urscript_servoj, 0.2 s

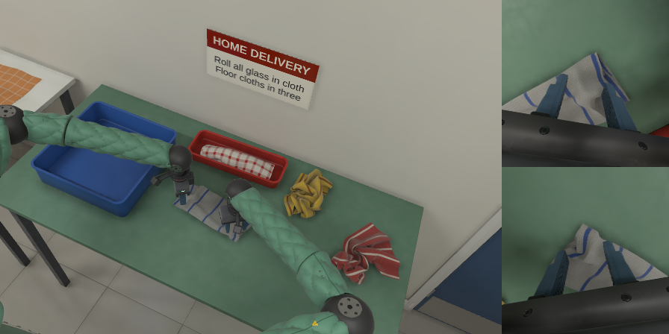R joints 90 42 -105 103 86 -75 20, 773 -175 912, 0 0 -100, -66 75 0, 47. L joints 87 31 -100 97 85 -78 19, 789 56 912, 0 0 -100, 74 67 0, 46. Torso joints 718. Camera 115 -472 2140, 58 24 -78, 47 -88 8
servoj([1.5701, 0.7355, -1.8332, 1.7959, 1.4975, -1.3101, 0.3499]) # right
rq_move(147) # right
servoj([1.5124, 0.5446, -1.7529, 1.7000, 1.4787, -1.3632, 0.3347]) # left
rq_move(147) # left
set_torso([0.718])

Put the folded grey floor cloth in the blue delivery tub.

servoj([1.5685, 0.7377, -1.8288, 1.7960, 1.4986, -1.3130, 0.1887]) # right
servoj([1.5126, 0.5472, -1.7513, 1.7006, 1.4800, -1.3657, 0.1745]) # left
